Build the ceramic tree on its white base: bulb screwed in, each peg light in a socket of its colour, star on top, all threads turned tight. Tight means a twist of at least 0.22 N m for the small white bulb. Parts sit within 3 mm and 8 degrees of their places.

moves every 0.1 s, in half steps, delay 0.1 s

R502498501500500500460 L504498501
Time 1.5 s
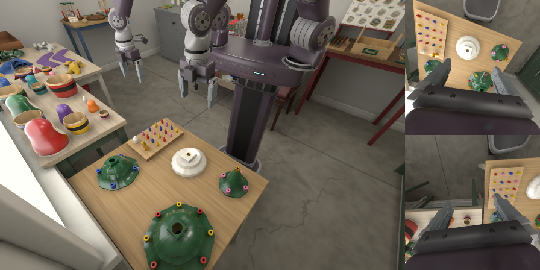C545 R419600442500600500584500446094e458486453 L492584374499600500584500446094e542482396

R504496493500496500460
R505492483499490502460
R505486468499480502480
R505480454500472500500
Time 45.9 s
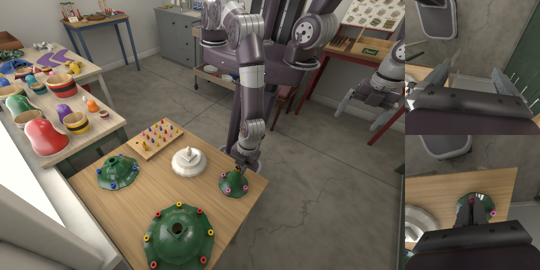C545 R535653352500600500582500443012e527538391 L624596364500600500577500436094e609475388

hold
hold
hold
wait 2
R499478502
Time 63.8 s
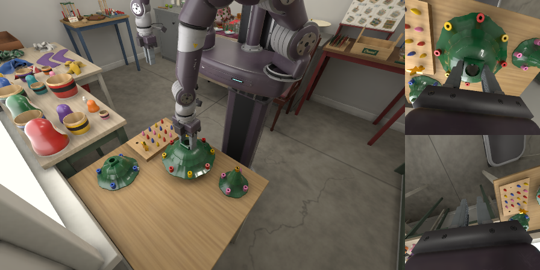C545 R432596475500600500567500426022e459474468 L482631369500600500578500437044e504508376

L502494501
hold
hold
hold
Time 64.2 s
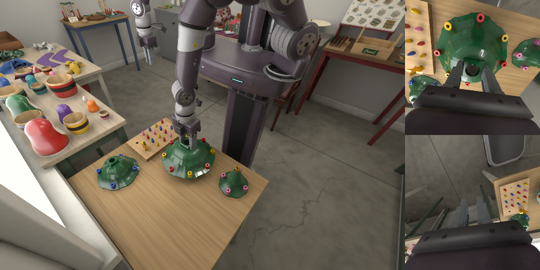C545 R432596474500600500567500426022e459474467 L482631369500600500578500437044e504508376

hold
hold
L504498501500500500516
hold
hold
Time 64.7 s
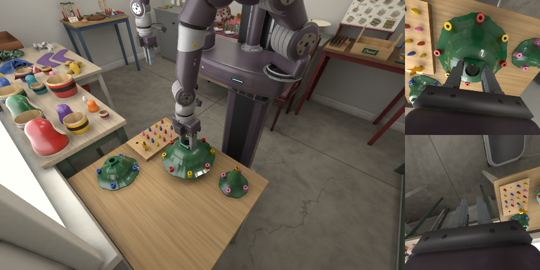C545 R432596474500600500567500426022e459474468 L482631369500600500578500437052e504508376

hold
L502500499
hold
hold
hold
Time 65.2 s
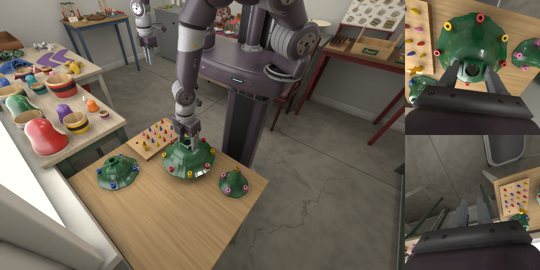C545 R432596474500600500567500426022e459474467 L482631369500600500578500437060e504508376

L502478501
L498460506500502500500
L486460525500514500500
L473474544500528500462
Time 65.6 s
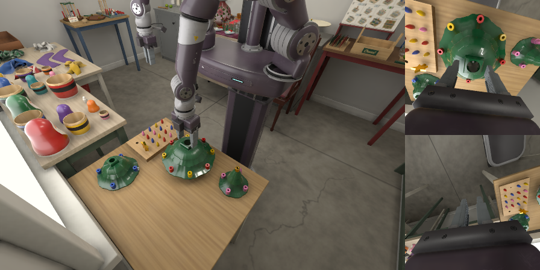C545 R432596474500600500567500426022e459474467 L481625371500600500575500434060e505503378

L463496556500534500500
L460514559500536500500
L460526559502536501500
L460534559502536501500
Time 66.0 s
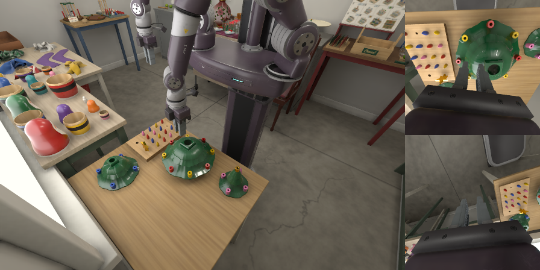C545 R432596475500600500567500426022e459474468 L473626382500600499558499418022e502505386

L462540560502536501500
L459546561502536501500
L460552559501536502500
L463556556501534502500
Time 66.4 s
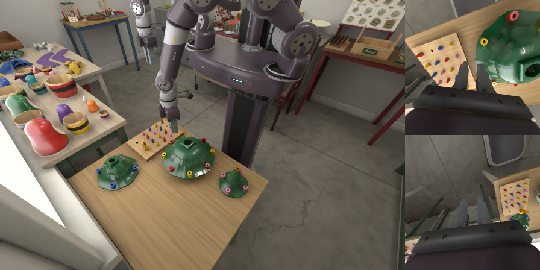C545 R432596475500600500567500426022e459474467 L463637397501600500531499405022e494518397

L473550542501526502500
L484538527500516500500
L494520513500508500500
L499506502
